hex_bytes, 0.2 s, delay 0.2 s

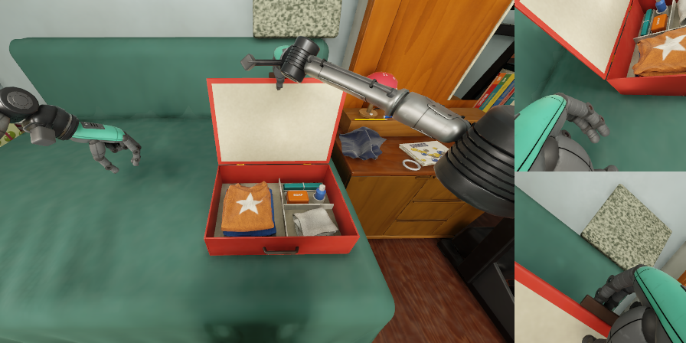R 64 205 632, -1 82 58, -1 -58 82, 29, tips 15 25 125, 23 69 125, 6 69 125, -10 40 66, -22 39 60. L -360 354 412, 0 100 1, -73 1 -69, 34, tips 15 -23 125, 24 -71 125, 7 -72 126, -10 -40 66, -22 -39 59. Base. Head 0 27. Camera 623, 0 68 74, 100 0 0

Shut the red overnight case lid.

80478178F7E67FE800B2B800800800800800800800800800800800800800800800800800800800800800A62800800800800800800800800800800800800800800800800800800800800
